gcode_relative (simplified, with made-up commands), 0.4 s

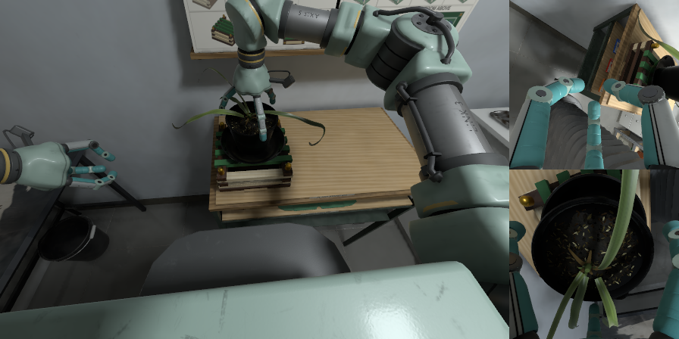R 532 -42 360, 0 -1 -100, -67 74 0, 142, tips 0 -93 140, 80 46 140, -81 47 140. L 399 333 341, 52 -34 -78, 68 -38 63, 30, tips 0 23 146, 20 -11 147, -19 -11 146. Base. Head -6 54. Camera 98 -5 707, 57 -6 -82, -10 -100 0

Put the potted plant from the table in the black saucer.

T1 G91 G1 X-10.4 Y-15.5 Z55.3
